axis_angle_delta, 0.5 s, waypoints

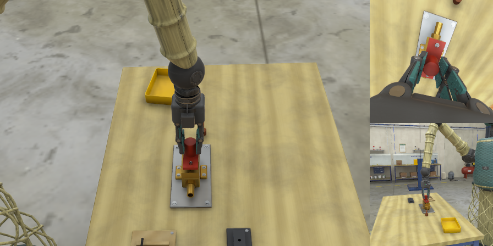R 589 -416 122, 0 -1 -100, 76 -65 0, 31. Base. Camera 15 -1209 1026, 44 62 -65, 79 -61 -5

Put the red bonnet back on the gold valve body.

position: -0.3 0.0 -0.2; gripper: 2.0
base: 0.0 0.0 0.0
